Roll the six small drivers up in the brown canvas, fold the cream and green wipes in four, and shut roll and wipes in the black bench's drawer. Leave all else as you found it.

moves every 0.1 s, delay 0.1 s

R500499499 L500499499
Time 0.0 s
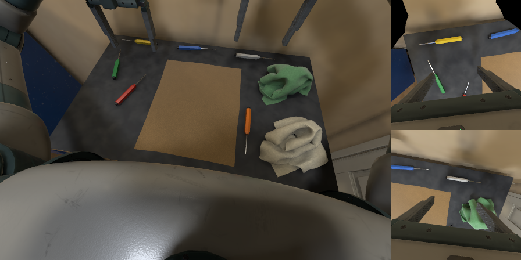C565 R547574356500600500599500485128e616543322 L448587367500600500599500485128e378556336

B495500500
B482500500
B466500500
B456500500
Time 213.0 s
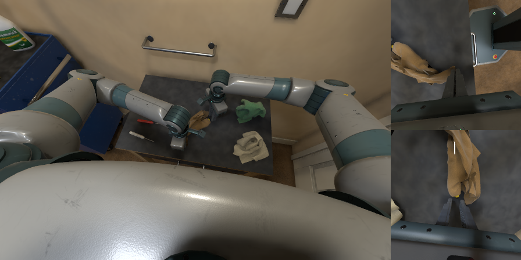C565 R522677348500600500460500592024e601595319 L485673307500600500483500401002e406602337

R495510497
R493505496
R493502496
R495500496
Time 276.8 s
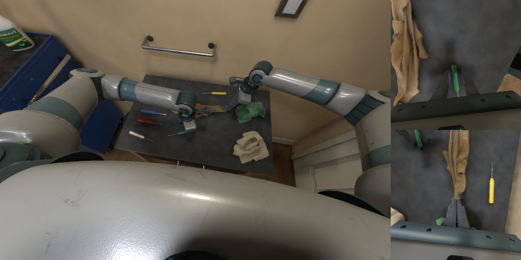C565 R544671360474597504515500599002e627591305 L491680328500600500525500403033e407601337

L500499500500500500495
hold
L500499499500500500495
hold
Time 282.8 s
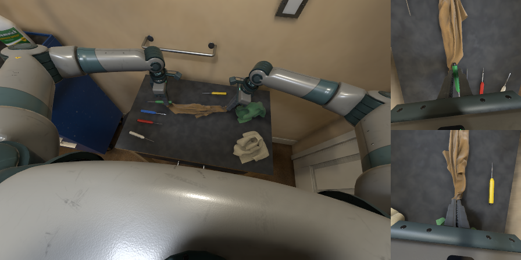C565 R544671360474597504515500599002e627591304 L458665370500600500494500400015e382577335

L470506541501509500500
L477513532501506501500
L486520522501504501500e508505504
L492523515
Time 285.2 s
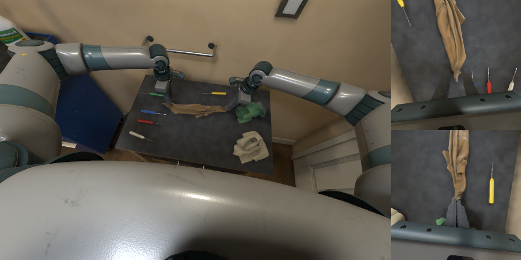C565 R544671360474597504515500599002e627591304 L467665367500600501483501401032e389578338

L537494461e525507511
L528495471e522505509
L516497482e514502506
hold
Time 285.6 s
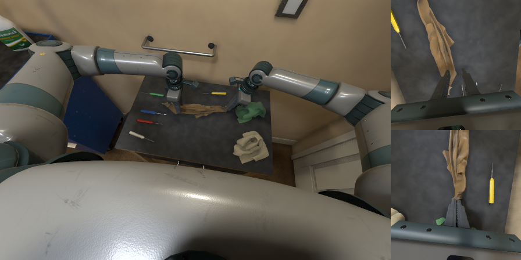C565 R544671360474597504515500599002e626591304 L481662353500600500483500401035e398581342

hold
hold
hold
hold
L500499499
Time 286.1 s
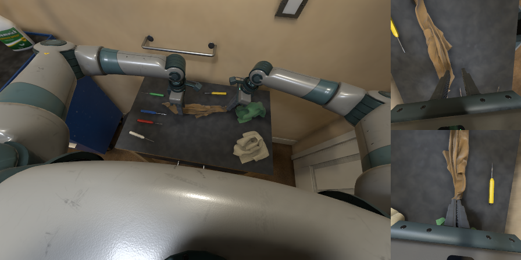C565 R544671360474597504515500599002e627591304 L482662351500600500483500401035e399581343

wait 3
L511504499501497500500
L523509499501494500495
L538516499500490500500
L547521499500487499494
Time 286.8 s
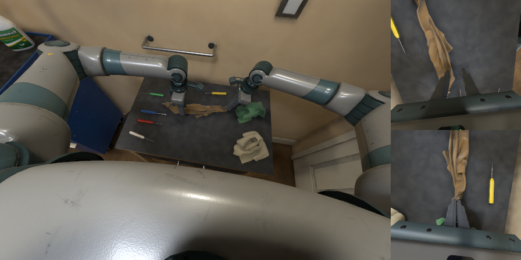C565 R544671360474597504515500599002e627591305 L485664352500600500486500401034e402582344

L545524499500487499500
L537525499501490499500
L523525499501494500500
L513524498
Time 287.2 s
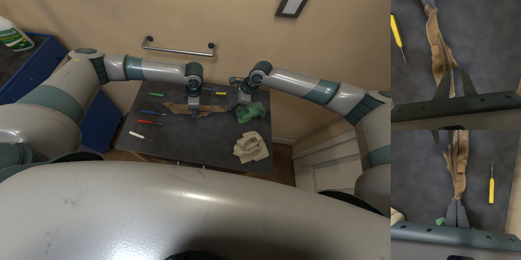C565 R544671360474597504515500599002e626591304 L499671351500600500500500400028e415590345

L506520498
L502515499
hold
hold
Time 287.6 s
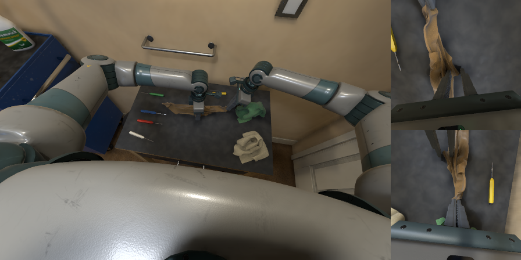C565 R544671360474597504515500599002e627591304 L503679351500600500502500400028e420595344

L500500499
hold
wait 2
L500500499
L500501499
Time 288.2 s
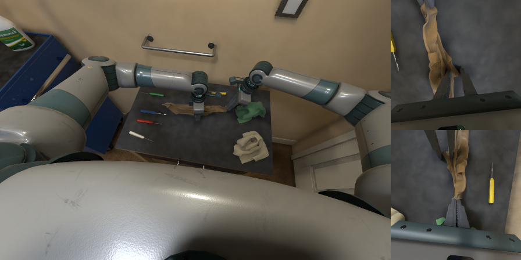C565 R544671360474597504515500599002e626591304 L503680351500600501502501400028e420595344

hold
hold
hold
L500501500500500500496
hold
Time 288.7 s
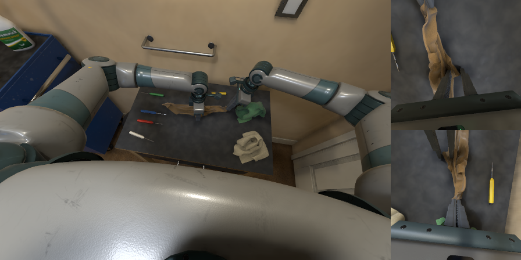C565 R544671360474597504515500599002e627591304 L503680351500600501502501400028e420596344

L499501499500500500495
L499501499500500500495
hold
L499501498499500500497
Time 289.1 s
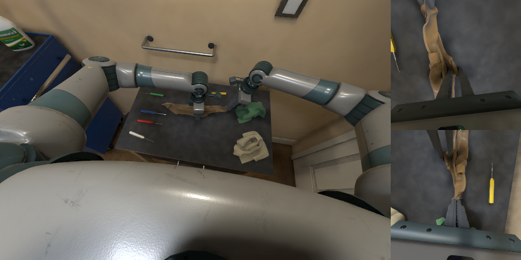C565 R544671360474597504515500599002e626591304 L503680352500600501502501400019e420596344

hold
hold
L499501498500500500495
hold
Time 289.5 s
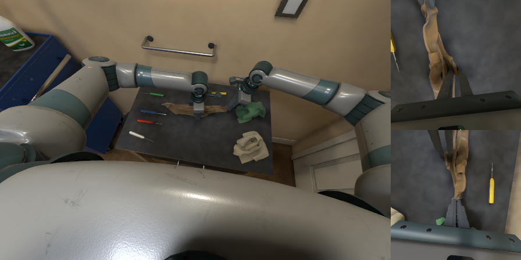C565 R544671360474597504515500599002e626591304 L503680352500600501502501400012e420596344

L499502498500500500497
hold
L499501498499500500497
hold
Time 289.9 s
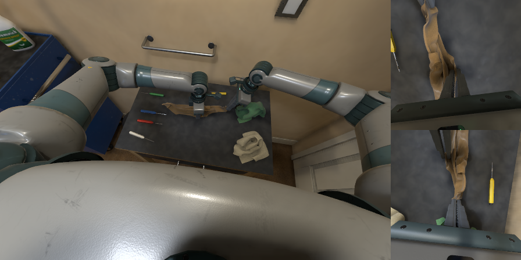C565 R544671360474597504515500599002e626591305 L503680352500600501502501400002e420596344

L499501499499500500497
hold
hold
L499501498500500500505
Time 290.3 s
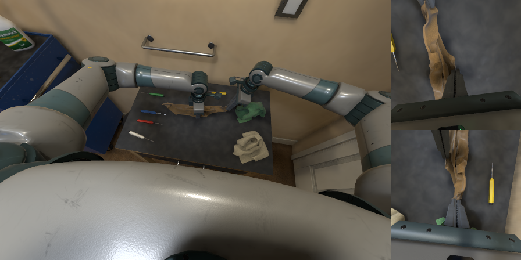C565 R544671360474597504515500599002e626591305 L503680352500600500502500400002e420596344

hold
hold
hold
hold
hold
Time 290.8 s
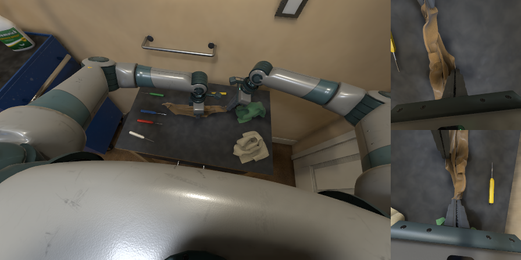C565 R544671360474597504515500599002e626591304 L503680352501600501502501400002e420596344

R499497497 L497497496
R497495494 L495493494
R496492490 L492486491
R494489487 L490480489
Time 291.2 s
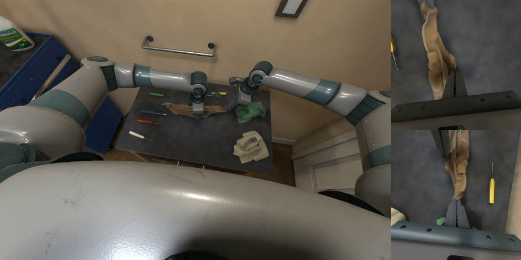C565 R543670358474597504515500599002e627590304 L502678350501600501502500400002e418595344

R493488486 L488477488499501501500
R493488485 L486478488499502501500
R494488486 L484480488499504501500
R494489486499500500500 L481481489499506500500
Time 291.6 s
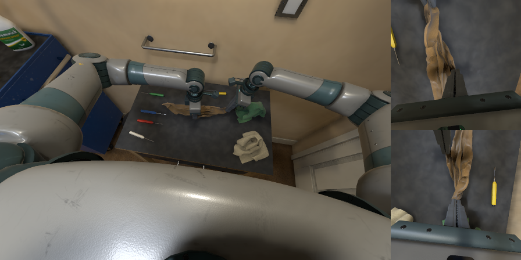C565 R542667354474597504515500599002e628590304 L498672347500600500501500400002e415592344

R495490488 L479482489500508500500
R496492490 L478483490500509500500
L478483490500509500500
L479484490499508500500
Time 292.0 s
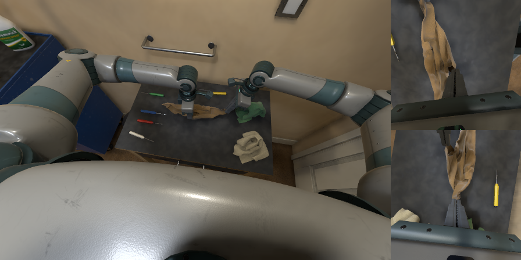C565 R540664350474597503515500599002e629589303 L491666343500600500490500400002e406587344

L482486492499507500500
R499499499 L486490494500505501500
L492493496
L496497497500502501500
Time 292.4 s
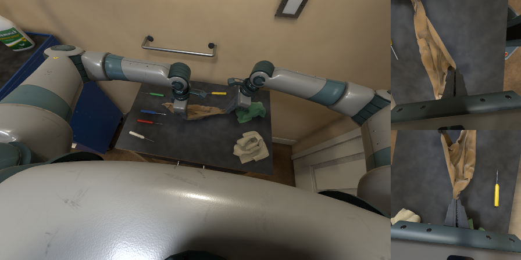C565 R540663350474597503515501599002e629589303 L486662341500600500484500401002e402585343

hold
hold
hold
hold
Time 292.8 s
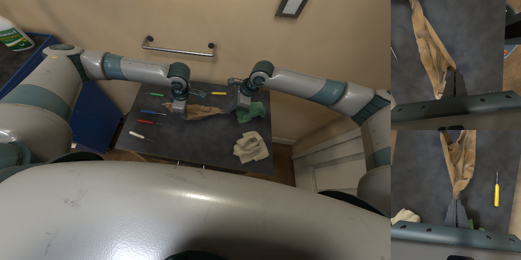C565 R540663350474597503515501599002e629589303 L485662341499600500483500401002e401584343

hold
hold
hold
hold
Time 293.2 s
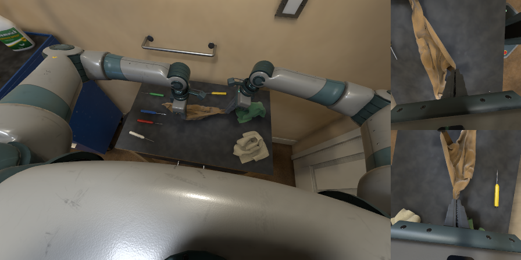C565 R540663350474597503515501599002e629589303 L485662341499600500483500401002e401584343

hold
hold
hold
hold
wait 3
